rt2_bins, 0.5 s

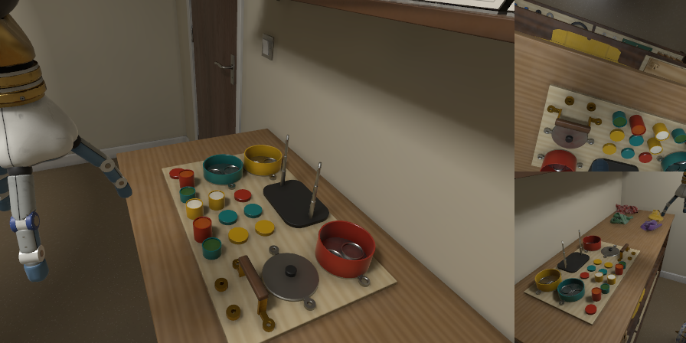R 434 83 327, 0 0 -100, 0 100 0, 142, tips 0 -82 147, 71 41 147, -71 41 147. Base. Camera 583 -254 589, 24 81 -54, 97 -25 5

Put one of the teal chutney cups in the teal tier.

0 128 128 128 128 128 128 0 128 128 128 128 128 128 128 128 128 143 146 131
